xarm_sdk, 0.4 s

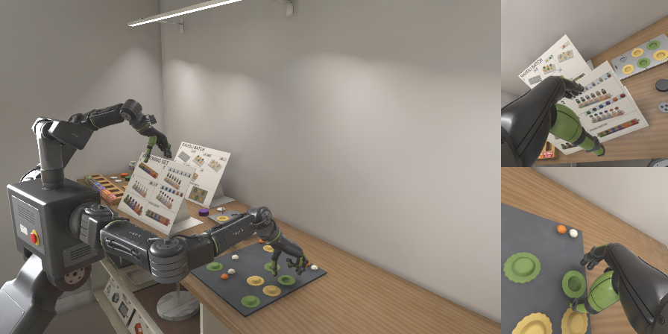R 414 -647 51, 1 0 -100, 78 -63 0, 62, tips 15 8 125, 24 85 125, 6 85 125, -9 40 66, -22 40 60. L 426 -12 317, 0 0 -100, -100 0 0, 96, tips 15 12 123, 21 -106 124, 4 -106 125, -13 -107 122, -28 -104 102. Base. Camera -457 -1135 645, 78 58 -25, 60 -80 3
right.set_servo_cartesian([414.0, -647.5, 51.3, 179.8, -0.3, 50.9])
right.set_gripper_position(551)
right.move_thumb(14.8, 7.8, 124.6)
right.move_index(24.2, 85.0, 125.4)
right.move_middle(6.0, 85.1, 125.0)
right.move_ring(-9.5, 40.5, 66.3)
right.move_little(-21.6, 39.5, 59.7)
left.set_servo_cartesian([426.4, -12.3, 317.4, 179.9, 0.0, -89.9])
left.set_gripper_position(850)
left.move_thumb(15.0, 12.0, 123.1)
left.move_index(21.1, -105.6, 124.2)
left.move_middle(4.0, -106.2, 125.3)
left.move_ring(-12.5, -106.9, 121.5)
left.move_little(-28.1, -104.4, 102.2)
base.move(0.0, 0.0, 0.0)

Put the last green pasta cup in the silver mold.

right.set_servo_cartesian([413.3, -647.9, 27.1, 179.8, -0.2, 50.9])
right.set_gripper_position(444)
right.move_thumb(14.8, 15.8, 124.6)
right.move_index(24.2, 76.0, 125.4)
right.move_middle(6.0, 76.1, 125.0)
right.move_little(-21.4, 39.5, 59.8)
left.set_servo_cartesian([426.4, -12.2, 317.4, 179.9, 0.0, -89.9])
base.move(-0.1, 0.3, 0.0)
